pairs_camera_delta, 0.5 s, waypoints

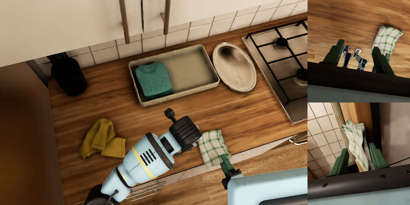R 293 244 1012, -29 -72 63, 8 63 77, 45. L 96 140 857, 4 28 96, 96 -28 4, 61. Base. Camera 1944, 1 -42 -91

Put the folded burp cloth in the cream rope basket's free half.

R: position x=+0 y=-5 z=-11 grip=-13 | L: position x=+0 y=+0 z=+0 | base forward=+0 left=+0 turn_left=+0.0
